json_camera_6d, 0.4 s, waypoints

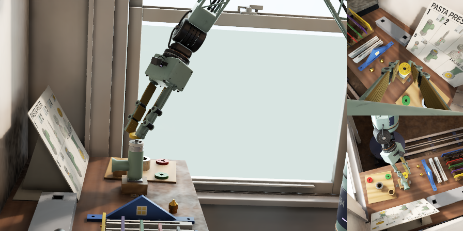R -112 39 1787, -48 87 -14, -63 -23 74, 45. Camera 674, 7 -97 -24
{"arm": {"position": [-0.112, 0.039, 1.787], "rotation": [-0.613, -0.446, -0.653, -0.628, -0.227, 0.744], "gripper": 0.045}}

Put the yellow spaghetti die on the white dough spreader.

{"arm": {"position": [-0.111, 0.042, 1.788], "rotation": [-0.614, -0.443, -0.654, -0.628, -0.227, 0.744], "gripper": 0.035}}
